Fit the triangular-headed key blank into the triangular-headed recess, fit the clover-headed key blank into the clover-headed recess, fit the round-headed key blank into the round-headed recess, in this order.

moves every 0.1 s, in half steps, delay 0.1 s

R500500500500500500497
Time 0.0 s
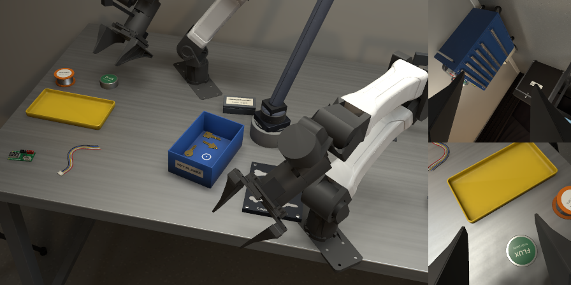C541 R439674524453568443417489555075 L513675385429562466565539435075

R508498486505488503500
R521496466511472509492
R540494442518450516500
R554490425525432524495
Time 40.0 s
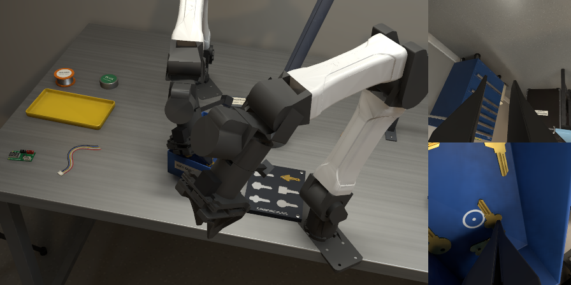C541 R509698455525591466583462459000 L505669380458588477561508421028

R489504522
R488488523512500512508
R492486525514492520500
R496488526512482531507
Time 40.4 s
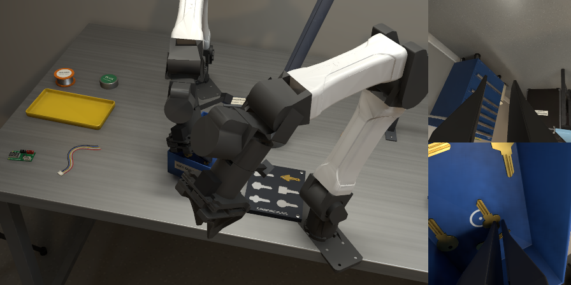C541 R509697457522593470584466458006 L505669380458588477561508421028

R502490520511474537500
R505492515509472536504
R505494510506474532500
R504500512507478527500
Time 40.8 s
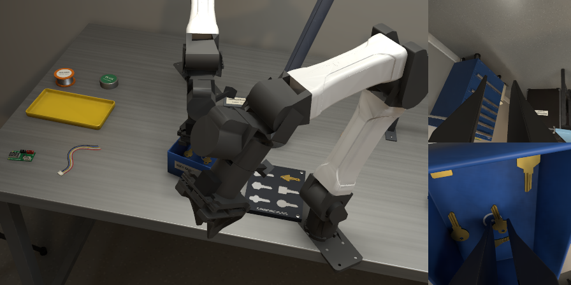C541 R509696462506598479594487469017 L505669380458588477561508421028

R504504509508486519500
hold
hold
hold
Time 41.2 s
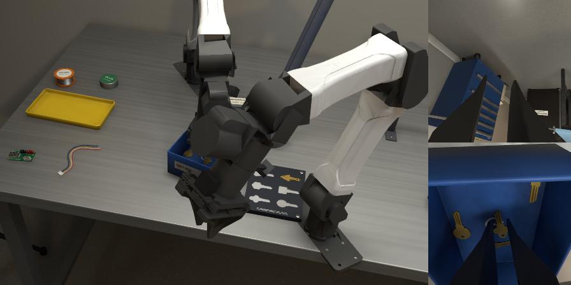C541 R510696463498598482597497476017 L505669380458588477561508421028

R499514497502498501500
R498526496503500502500
R498530496
R499524502
R500518504
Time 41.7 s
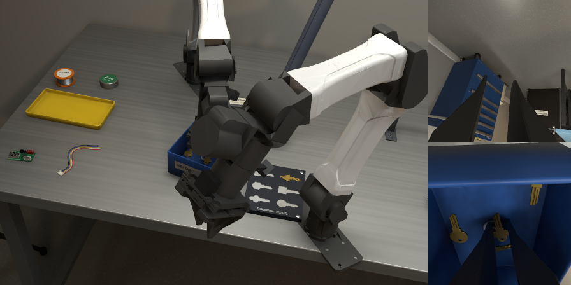C541 R509699462498598483597498475017 L505669380458588477561508421028

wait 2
R497518505
R497520505503500502497
hold
R498520503503500502497
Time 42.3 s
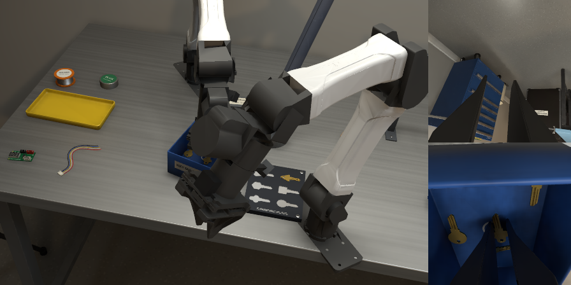C541 R510699462498598483597498476014 L505669380458588477561508421028

R497520505503500502497
hold
R497520505503500502497
hold
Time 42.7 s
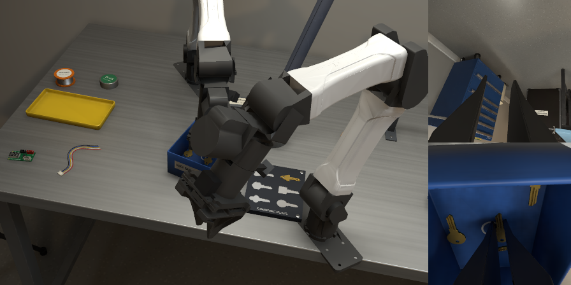C541 R510699462498598482597497475007 L505669380458588477561508421028

hold
hold
hold
R497492505
R498460503
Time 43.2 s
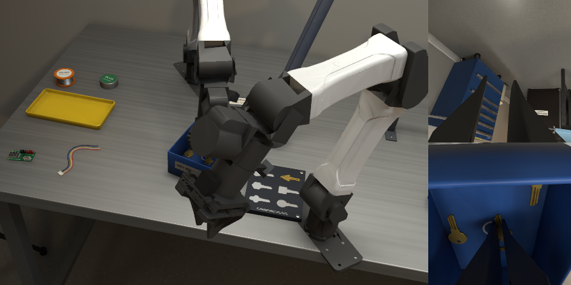C541 R510699462498598482597497475007 L505669380458588477561508421028

R506422494502508501500
R517394475494522499500
R539398455477542491500
R556422445465558484500
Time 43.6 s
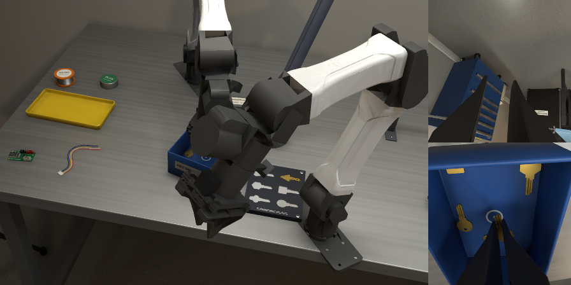C541 R511690462497599486595499470007 L505669380458588477561508421028

R567452443461568476500
R570472437464572474500
R570488437483576478500
R573496437506578483500
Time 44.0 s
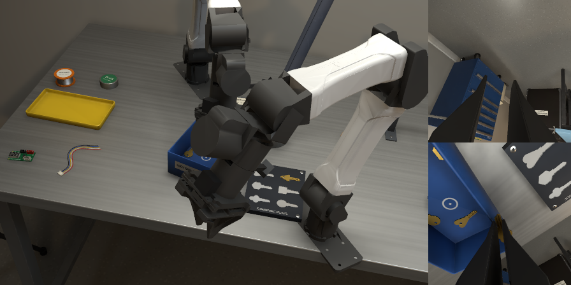C541 R522680451500594466574477437007 L505669380458588477561508421028

R572502431527576493500
R568514434539572500500 L490494497
R564542445539566505500
R555568459533560508500
